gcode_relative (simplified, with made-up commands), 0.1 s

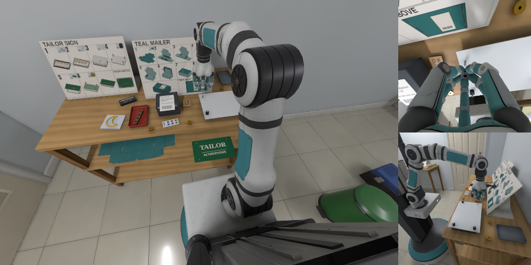R 614 29 904, 0 0 -100, -93 -38 0, 13, tips 0 -14 146, 15 -5 146, 9 12 146, -8 11 146, -12 -4 147. Base. Head -11 55. Camera 12 172 1362, 56 -11 -82, -20 -98 0

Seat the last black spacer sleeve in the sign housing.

G91 G1 X-0.2 Y0.1 Z-5.4 A0.0 B0.0 C0.0 S0.0
